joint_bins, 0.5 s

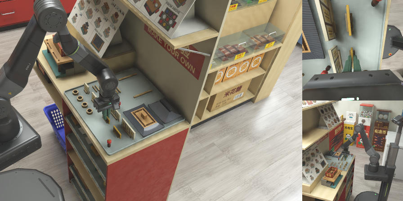R joints 21 42 97 0 41 79, 457 -219 32, 0 0 -100, -99 17 0, 5. Torso joints 487. Base. Camera -240 -1009 1179, 57 44 -69, 70 -70 12

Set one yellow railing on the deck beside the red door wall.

109 101 131 128 152 149 0 128 128 128 128
